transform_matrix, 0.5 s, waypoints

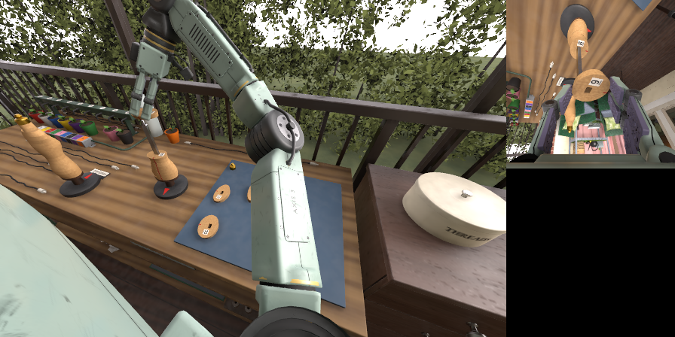R 467 530 323, -40 31 -86, -73 -68 10, 56. Base. Camera 228 45 506, 64 40 -66, 53 -85 0
matrix: 0.552 -0.729 -0.404 0.467 -0.668 -0.677 0.308 0.530 -0.499 0.100 -0.861 0.323; gripper: 0.056
base: 0.000 0.000 0.000

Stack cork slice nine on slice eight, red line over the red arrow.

matrix: 0.566 -0.721 -0.400 0.462 -0.658 -0.687 0.307 0.556 -0.496 0.089 -0.864 0.323; gripper: 0.050
